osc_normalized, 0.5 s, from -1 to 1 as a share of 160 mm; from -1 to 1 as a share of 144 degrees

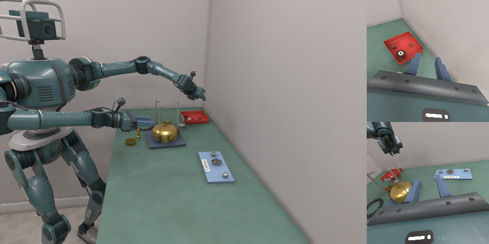R 561 98 203, 58 79 -21, 81 -59 0, 40. L 602 529 209, 9 81 -57, 99 -11 0, 38. Base. Camera 1119 -648 590, -43 82 -38, 88 48 4

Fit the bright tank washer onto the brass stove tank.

[0.000, 0.000, 0.000, 0.000, 0.000, 0.000, 0.28, 0.000, 0.000, 0.000, 0.000, 0.000, 0.000, 0.31, 0.247, -0.359, -0.004]
